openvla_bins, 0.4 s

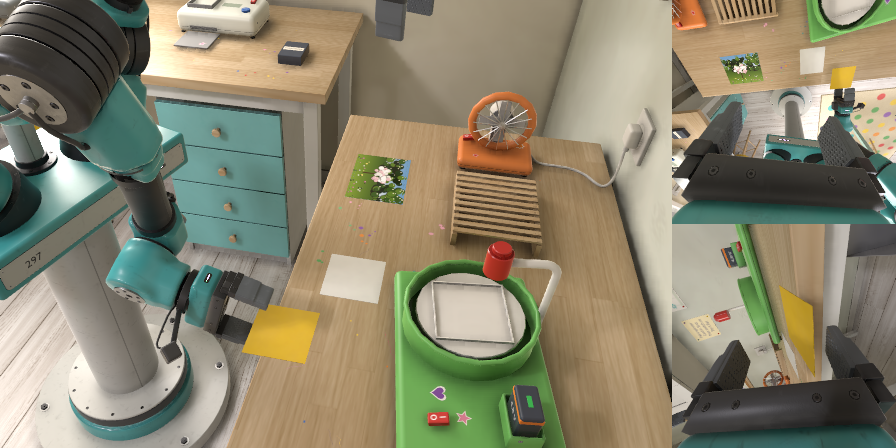R -125 144 857, 93 36 6, -31 67 68, 94. L 97 -289 764, -1 75 66, -49 57 -66, 94. Camera 706, 1 -75 -66

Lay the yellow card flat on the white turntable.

131 128 127 128 128 128 255 128 128 128 128 128 128 255
